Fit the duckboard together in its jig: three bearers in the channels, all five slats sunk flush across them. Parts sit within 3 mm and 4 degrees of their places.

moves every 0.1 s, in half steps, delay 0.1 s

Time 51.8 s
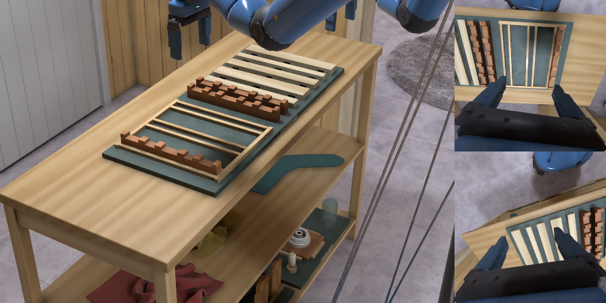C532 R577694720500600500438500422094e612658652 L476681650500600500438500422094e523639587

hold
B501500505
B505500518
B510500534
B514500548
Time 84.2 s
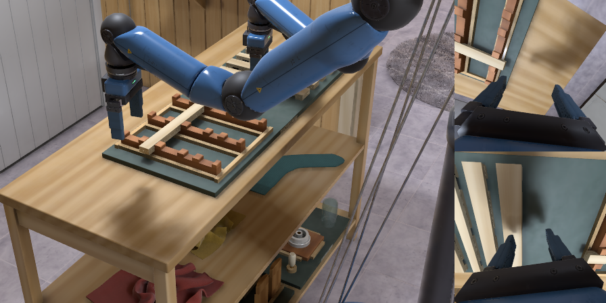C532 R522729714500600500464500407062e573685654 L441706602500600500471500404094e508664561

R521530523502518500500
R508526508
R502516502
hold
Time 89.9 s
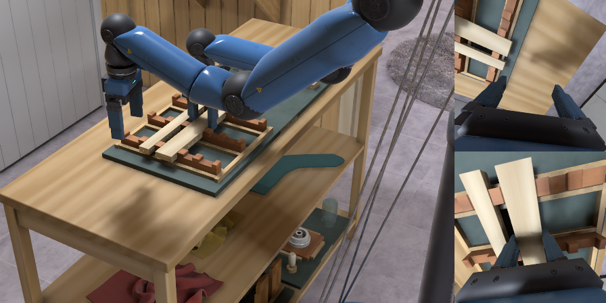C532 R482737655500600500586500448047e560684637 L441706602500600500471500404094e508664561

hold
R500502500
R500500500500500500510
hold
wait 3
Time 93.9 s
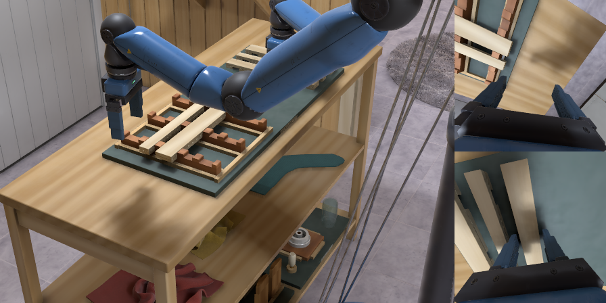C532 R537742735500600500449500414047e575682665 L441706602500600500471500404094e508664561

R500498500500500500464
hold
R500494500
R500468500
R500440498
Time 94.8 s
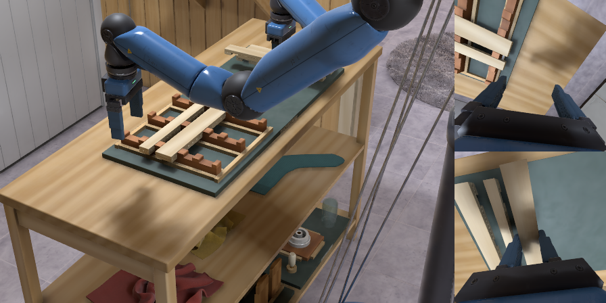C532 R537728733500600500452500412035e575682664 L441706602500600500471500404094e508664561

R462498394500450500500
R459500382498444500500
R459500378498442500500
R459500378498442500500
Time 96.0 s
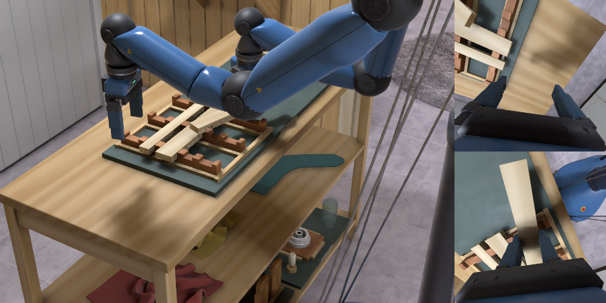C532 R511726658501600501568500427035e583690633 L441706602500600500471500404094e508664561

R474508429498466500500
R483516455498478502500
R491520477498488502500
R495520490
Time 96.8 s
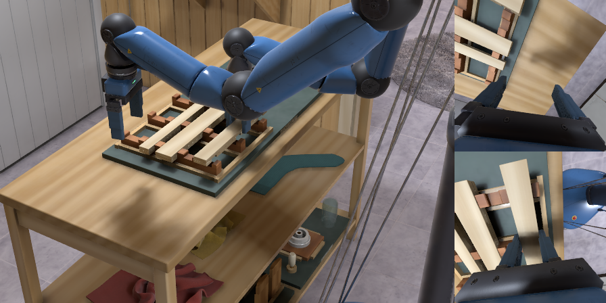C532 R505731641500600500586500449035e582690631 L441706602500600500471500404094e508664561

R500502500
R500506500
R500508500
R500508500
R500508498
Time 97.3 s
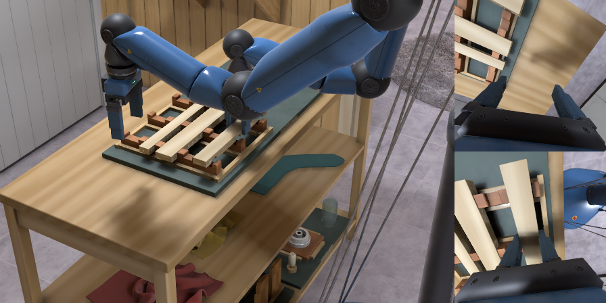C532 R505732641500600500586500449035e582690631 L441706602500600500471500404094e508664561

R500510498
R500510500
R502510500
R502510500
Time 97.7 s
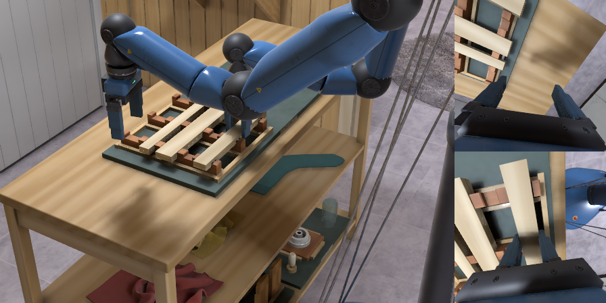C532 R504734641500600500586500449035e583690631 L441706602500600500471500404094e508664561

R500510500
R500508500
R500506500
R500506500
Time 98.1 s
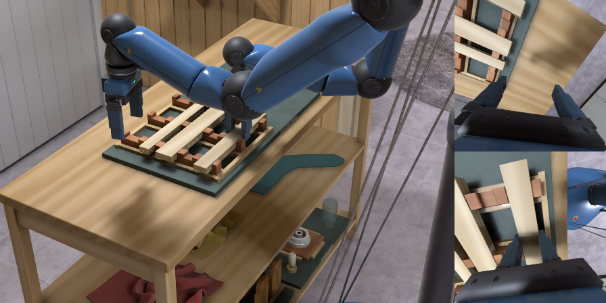C532 R505737641500600500586500449035e583690631 L441706602500600500471500404094e508664561

hold
hold
hold
R500502500
R500500500500500500510
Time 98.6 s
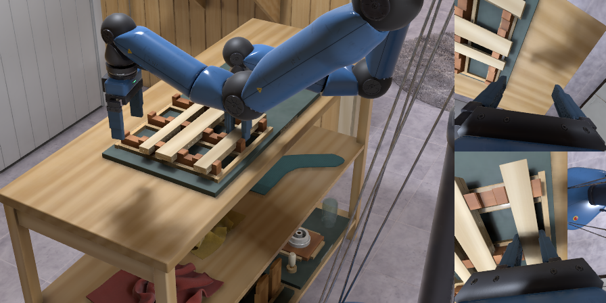C532 R505737641500600500586500449035e583690631 L441706602500600500471500404094e508664561

hold
hold
hold
R502494500
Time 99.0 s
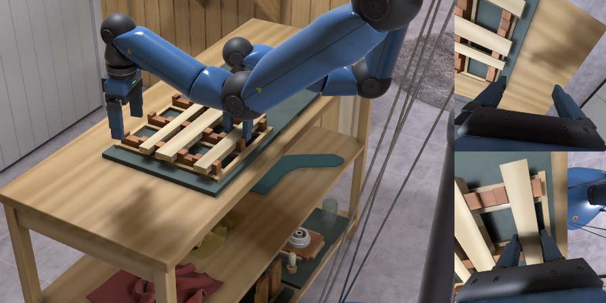C532 R504737641500600500586500449045e583690631 L441706602500600500471500404094e508664561

R502468502
R502444508500502500493
R510448527500512500500
R521464553500524500500
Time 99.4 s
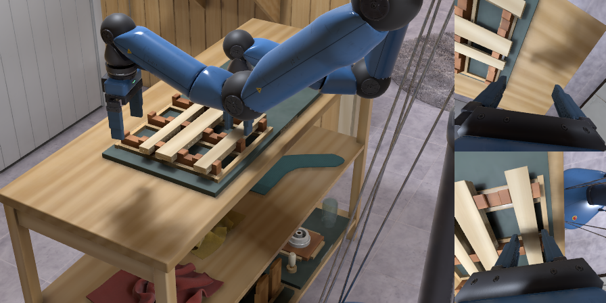C532 R505730642500600500585500448045e582690631 L441706602500600500471500404094e508664561

R533482586500536500500
R543498612500546500500
R547504619500552500500
R547504621502552498500
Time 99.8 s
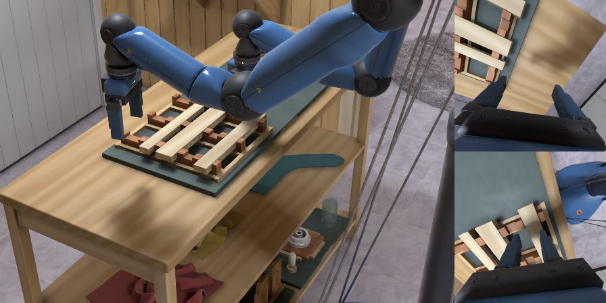C532 R511726659499600499569500428038e584690634 L441706602500600500471500404094e508664561

R547504621502552498500
R547504623502552498500
R547504623502552500500
R547504623502552500500
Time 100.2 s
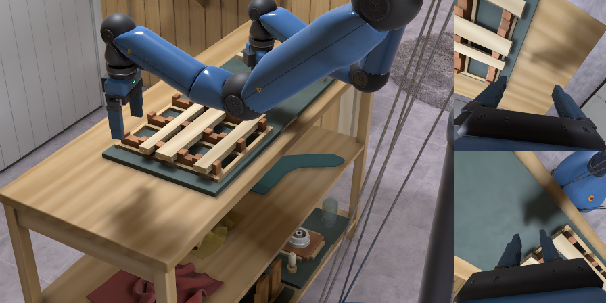C532 R521727686500600499536499407038e582690639 L441706602500600500471500404094e508664561

R547504623502554500500
R547502623502554498500
R545502624502552498500
R545504624502552500500
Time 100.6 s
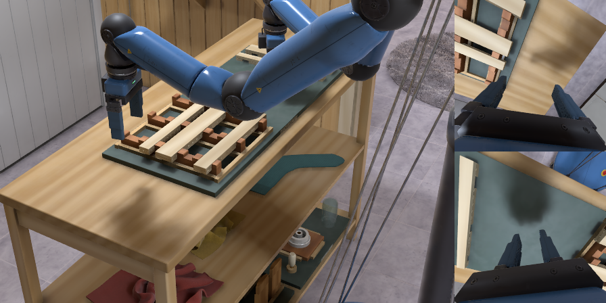C532 R532728713500600499497499400038e579687651 L441706602500600500471500404094e508664561

R545504620502550500500
R543504612502546500500
R533514590502538498500
R524524563502528498500
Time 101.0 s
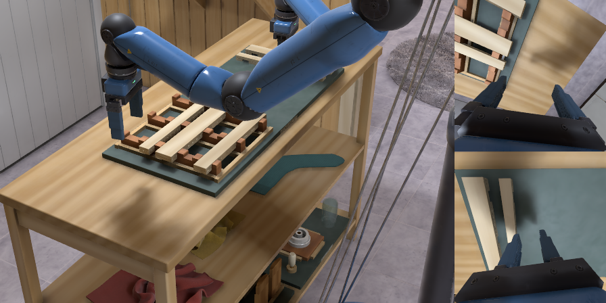C532 R541729738500600499460499408038e576681667 L441706602500600500471500404094e508664561

R512528533502514500500
R503526512
R498516502502502500500
hold
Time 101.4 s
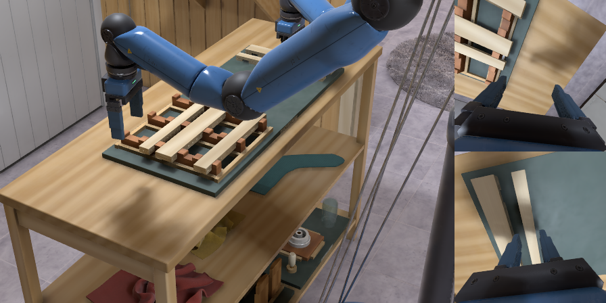C532 R545735747500600499449499414038e576677674 L441706602500600500471500404094e508664561

hold
hold
R500516500
R502532500
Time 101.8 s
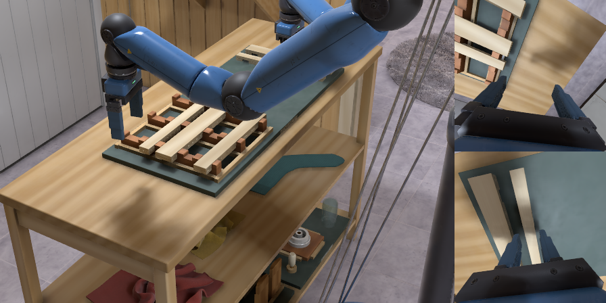C532 R544735747500600500448500414038e576677674 L441706602500600500471500404094e508664561

R502532500
R500524500500500500462
R500512500
hold
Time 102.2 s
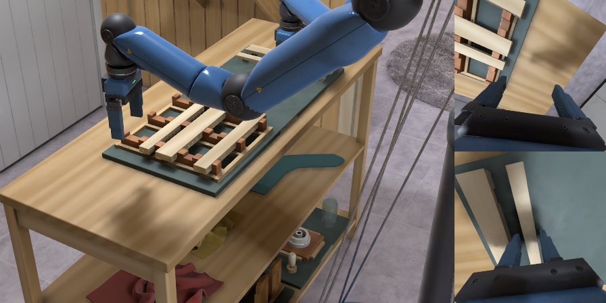C532 R545742747500600500448500414038e576677674 L441706602500600500471500404094e508664561

R500500500
hold
hold
hold
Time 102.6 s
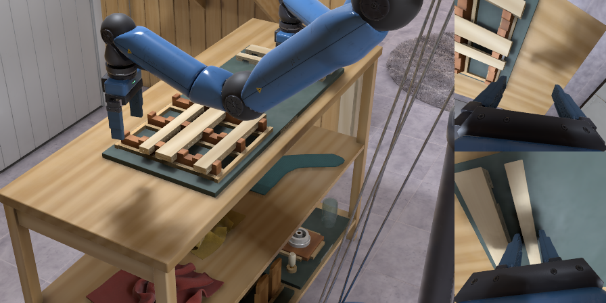C532 R545742747500600500448500414028e576677674 L441706602500600500471500404094e508664561

hold
R500494500
R500468500
R500440498500498500500
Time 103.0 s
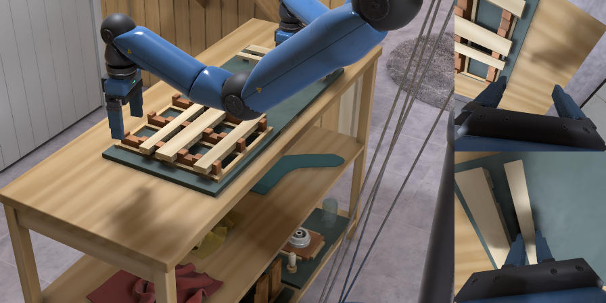C532 R544741747500600500448500414023e576677674 L441706602500600500471500404094e508664561

R498428492500496500500
R491434479500492500500
R475458451500478500500
R459484422498464500500
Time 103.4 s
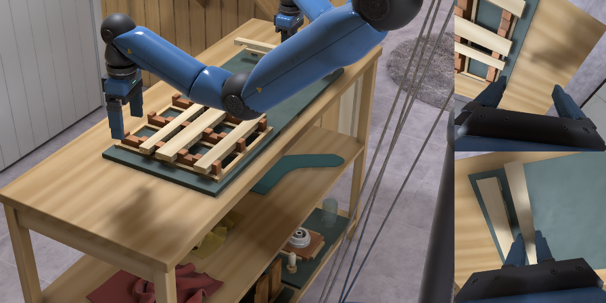C532 R543727744500600501453501412023e576678672 L441706602500600500471500404094e508664561

R448498401498456500500
R444500391500452500500
R443500387500448500500
R443500385498448500500
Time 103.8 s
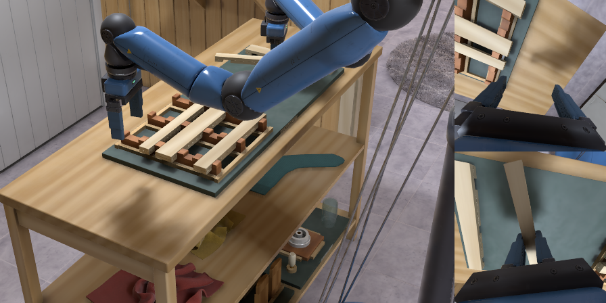C532 R532726722500600501486501401023e575684659 L441706602500600500471500404094e508664561

R443500385498448500500
R441502387498448500500
R441502387498450500500
R441500385498450500500
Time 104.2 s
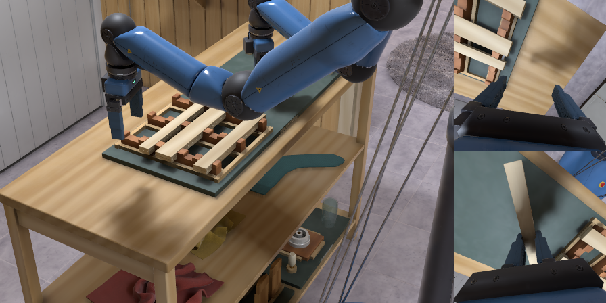C532 R519726697501600500525500403023e577687647 L441706602500600500471500404094e508664561

R441500385498448502500
R439500387498448502500
R441500387500448500500
R441500387500450500500
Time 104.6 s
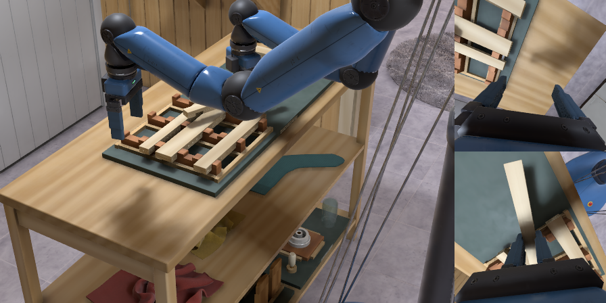C532 R507726672500600501560500420023e576688639 L441706602500600500471500404094e508664561

R446500397498454502500
R453502411498460502500
R466508436498470500500
R478514459498482500500
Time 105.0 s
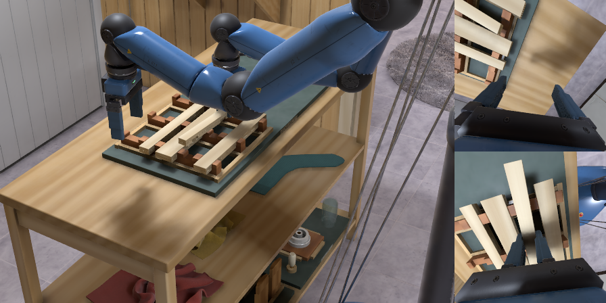C532 R496727651500600501582500443023e572688635 L441706602500600500471500404094e508664561

R489520479498490500500
R496520492
R500512498
hold
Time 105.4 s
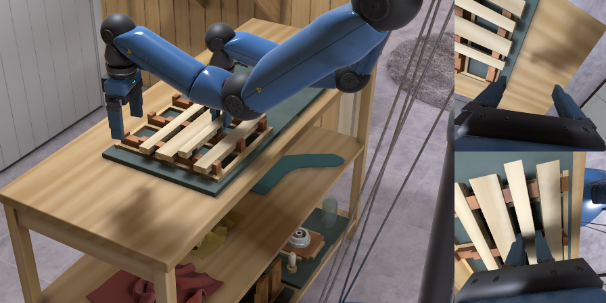C532 R494731647501600500586499449023e571688634 L441706602500600500471500404094e508664561

hold
R500500500
R500504500
R500508500
R500510500
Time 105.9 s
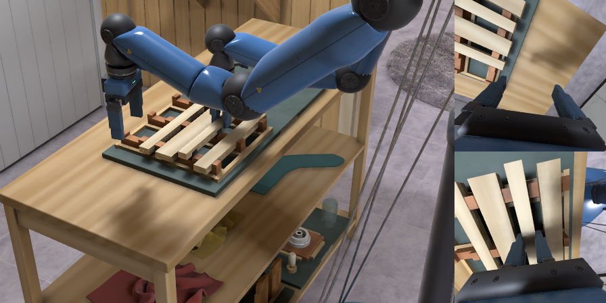C532 R494731647500600500586500449023e571688634 L441706602500600500471500404094e508664561

R500510500500500502500
R500508500
R500508500
R500510500
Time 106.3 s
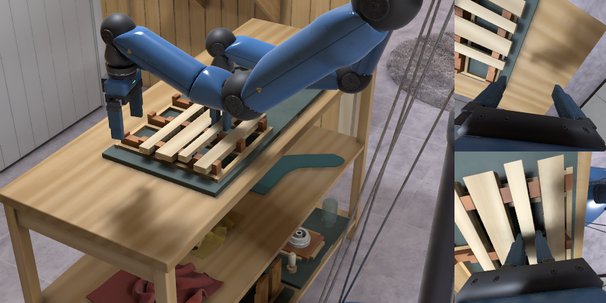C532 R494734647499600500586500449023e572688634 L441706602500600500471500404094e508664561

R502510500
R502510500
R500510500
R500508500
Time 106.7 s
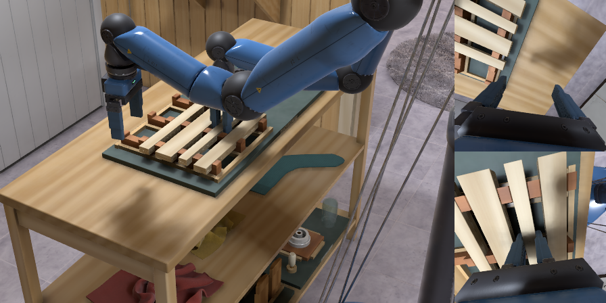C532 R494736647499600500586500449023e572688634 L441706602500600500471500404094e508664561

R500506500
R500506500500500500500
hold
hold
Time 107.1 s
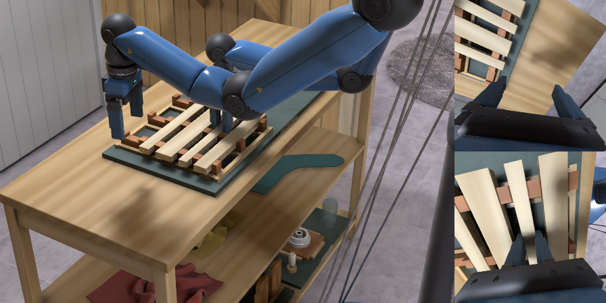C532 R494737647500600500586500449023e572688634 L441706602500600500471500404094e508664561

R500502500
R500500500500500500510
hold
hold
hold
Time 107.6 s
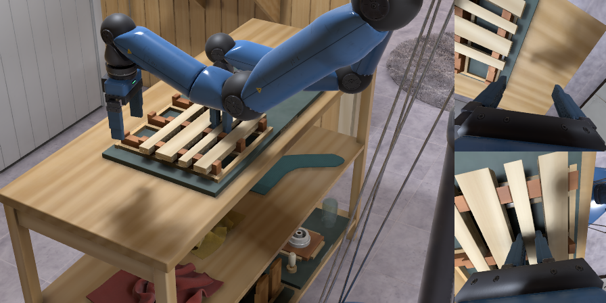C532 R494737647500600500586500449023e572688634 L441706602500600500471500404094e508664561

hold
hold
R500494500
R502468500
R504444506500502500523
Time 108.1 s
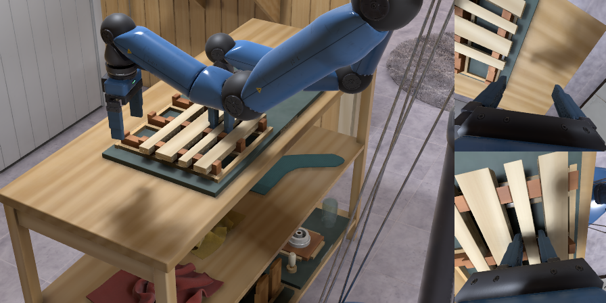C532 R494737647500600500586500449033e572688634 L441706602500600500471500404094e508664561

R514446527500512500500
R527462553500522500500
R545482582500532500500
R556498603500540500500
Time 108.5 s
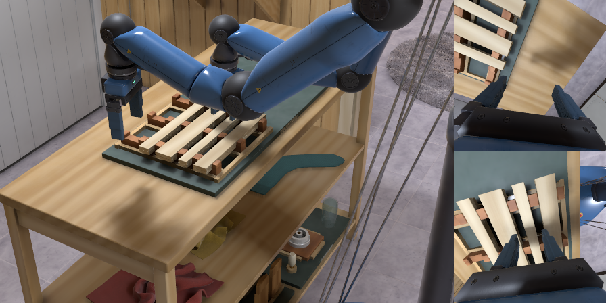C532 R497726653499600500581501441054e572688635 L441706602500600500471500404094e508664561

R561504613500546500500
R561504615500546498500
R561504615500546498500
R561504617502546500500
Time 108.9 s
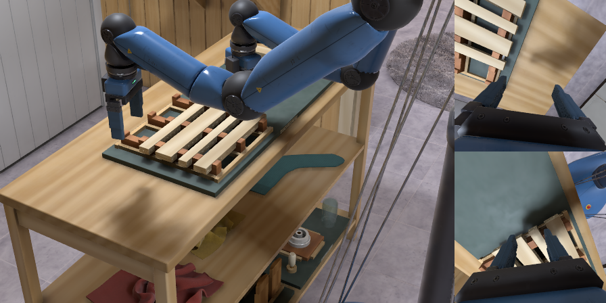C532 R509726677500600499558500418056e577689640 L441706602500600500471500404094e508664561

R563504617502546500500
R563502617502546498500
R561502617502546498500
R561504617502548500500
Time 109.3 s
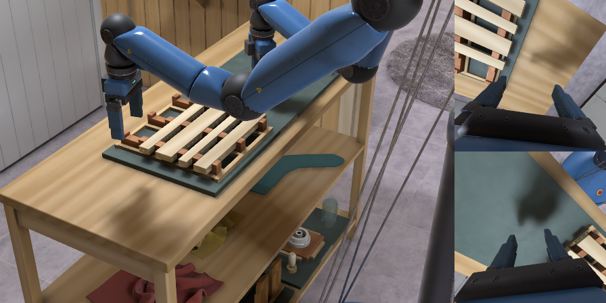C532 R523727702500600499526500404056e577687647 L441706602500600500471500404094e508664561

R561504617502548500500
R561502615502546498500
R561502617502546498500
R561502617500546500500
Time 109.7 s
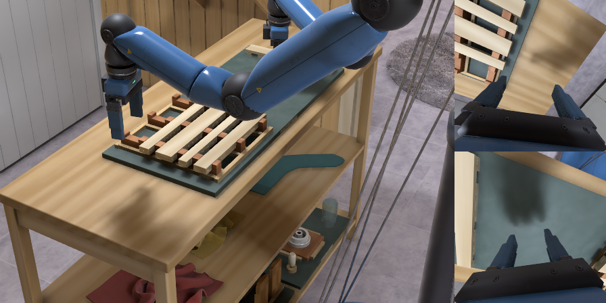C532 R536728728500600500491500400056e576684660 L441706602500600500471500404094e508664561

R559502615502546500500
R556504605502542500500
R545514584502534500500
R532524560502524500500
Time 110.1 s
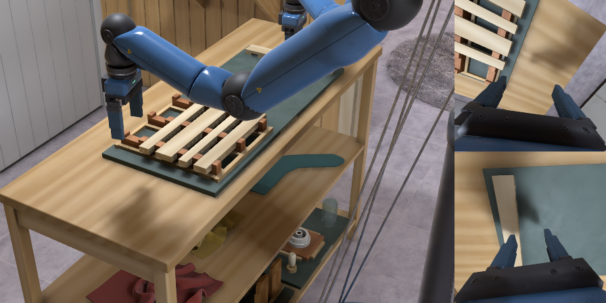C532 R549729752500600499459499409056e577675677 L441706602500600500471500404094e508664561

R516528533502512500500
R505524514502504500500
R500516502
hold
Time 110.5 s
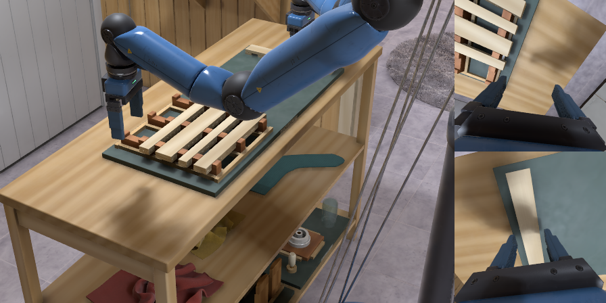C532 R553735760500600500448499414056e577671684 L441706602500600500471500404094e508664561

hold
hold
R500516500
R498532500
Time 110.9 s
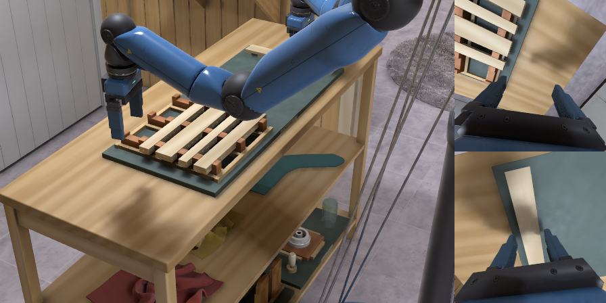C532 R553735760500600500448500414056e577671684 L441706602500600500471500404094e508664561

R498532500
R500524500500500500460
R502512500500500500460
R502502500500500500460
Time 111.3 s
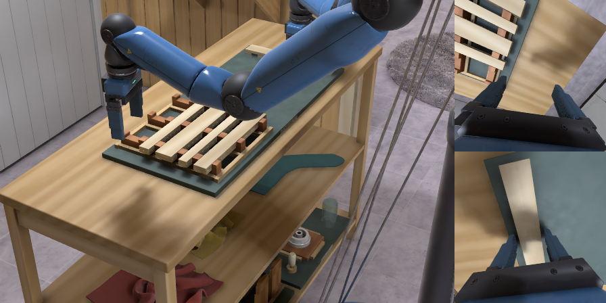C532 R553742760500600500449500414056e577670685 L441706602500600500471500404094e508664561

hold
hold
R500500500500500500460
R500496500500500500490
